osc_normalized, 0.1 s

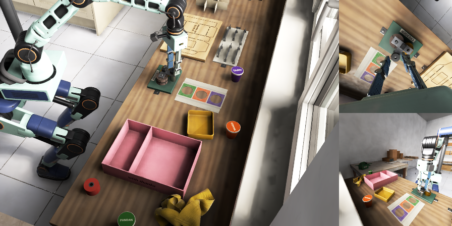R 640 -28 809, 0 1 -100, -56 83 1, 39. Base. Camera 672 -1063 1732, -3 65 -76, 100 6 2

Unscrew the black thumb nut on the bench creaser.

[-0.002, -0.004, -0.004, 0.006, 0.000, -0.325, 0.43, 0.000, 0.000, 0.000]
